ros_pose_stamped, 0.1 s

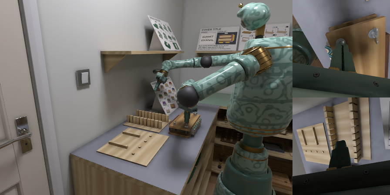R 660 -28 230, 23 50 -84, 14 -87 -48, 0. L 352 140 101, 1 -1 -100, 89 -45 2, 2. Base. Camera 42 1115 507, 50 -83 -25, -85 -52 0
right_pose: {position: {x: 0.6605, y: -0.0283, z: 0.2300}, orientation: {x: -0.958, y: -0.038, z: -0.129, w: 0.254}}
right_gripper: {position: 0.0000}
left_pose: {position: {x: 0.3520, y: 0.1396, z: 0.1007}, orientation: {x: 0.851, y: 0.525, z: 0.003, w: 0.007}}
left_gripper: {position: 0.0019}
base: {forward: 0.0000, left: 0.0000, turn_left: 0.000}

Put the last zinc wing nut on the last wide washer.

right_pose: {position: {x: 0.6604, y: -0.0282, z: 0.2300}, orientation: {x: -0.958, y: -0.038, z: -0.129, w: 0.253}}
left_pose: {position: {x: 0.3515, y: 0.1396, z: 0.0967}, orientation: {x: 0.851, y: 0.525, z: 0.003, w: 0.008}}
left_gripper: {position: 0.0000}
base: {forward: 0.0002, left: 0.0001, turn_left: 0.000}
